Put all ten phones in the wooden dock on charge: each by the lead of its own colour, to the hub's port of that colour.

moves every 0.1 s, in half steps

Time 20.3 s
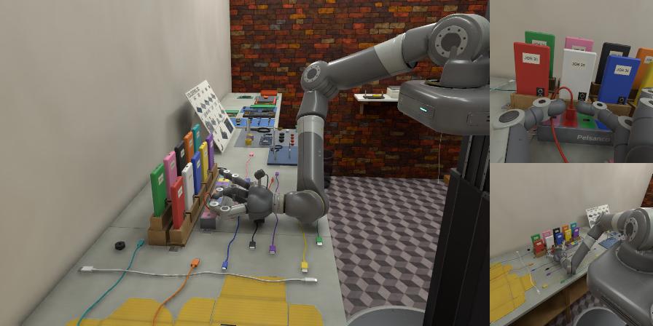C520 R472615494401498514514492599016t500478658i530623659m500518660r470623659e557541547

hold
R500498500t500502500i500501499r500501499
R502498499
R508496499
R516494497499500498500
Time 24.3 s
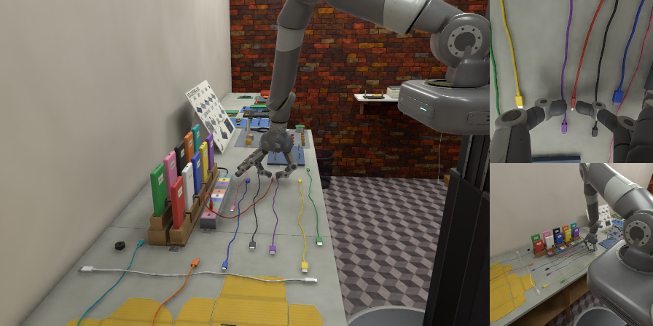C520 R522628565493600501401493511013t500481658i530625657m500517660r470625657e543472520

R506510499e501504508
R509504501e503500507
R511502500m500500501e503500507
R510506498e503500507
R507506497e503502507
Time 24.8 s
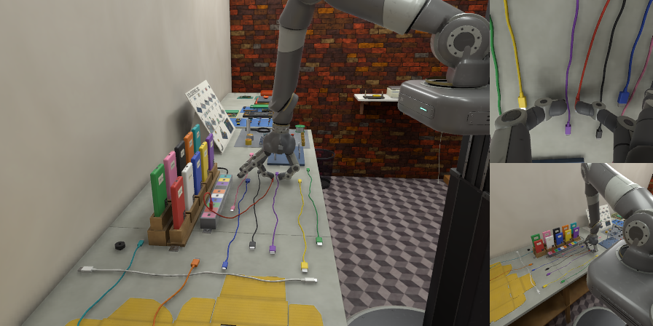C520 R524629565492600501401492511012t500481658i530625657m500517659r470625657e543472522

R507506497
R506500499
R502492499m500501502
R497474499
R495456498
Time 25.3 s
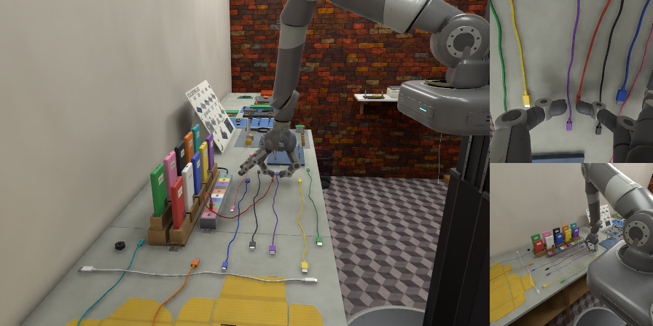C520 R524625564493600501401492511013t500481658i530625657m500517661r470625657e544469521

R489454496
R485460496
R489478496
hold
hold
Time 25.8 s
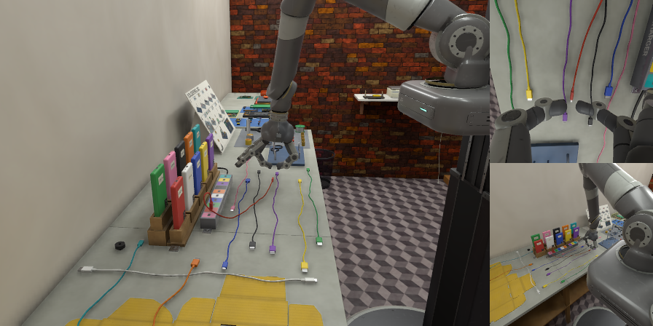C520 R522618563493600501401493511013t500481658i530625657m500517661r470625657e545464515

hold
R497510497
R492522492
R487536490
R486542488
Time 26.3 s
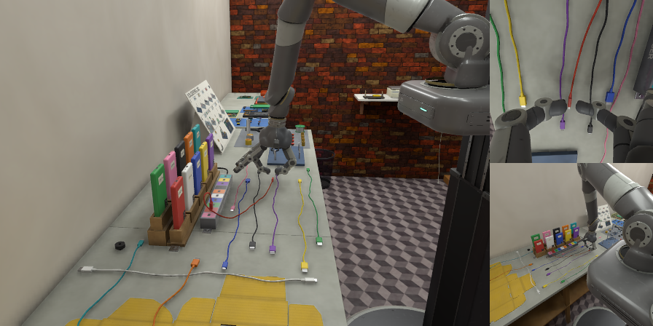C520 R520624562493600500401493511013t500481658i530625657m500517661r470625657e543468516

R492536491e489530509
R496528495500500500500e494520511
R499518498e498514510
R500512500i500499501e498510505
Re494510496
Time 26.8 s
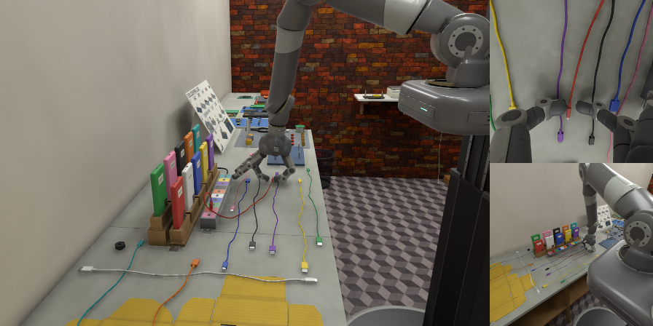C520 R520629561491600500401491511013t500481658i530627655m500517661r470625657e542472519

hold
Ri500497503
hold
Rt500504500m500495499
Rt500505500i500498502m500494499
R500506500
